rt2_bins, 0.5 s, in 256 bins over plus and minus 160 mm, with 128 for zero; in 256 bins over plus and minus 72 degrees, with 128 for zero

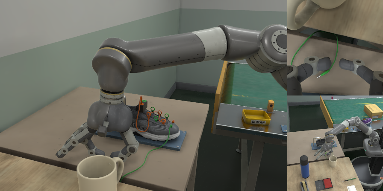R 681 300 23, 9 4 -99, 91 41 10, 14, tips 0 -20 158, 30 121 160, 0 18 160, -30 120 161. Camera 279 761 452, 49 -79 -37, -85 -53 1

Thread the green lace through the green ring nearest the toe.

0 128 91 143 128 129 85 229 128 128 128 128 129 127 128 128 128 128 129 127
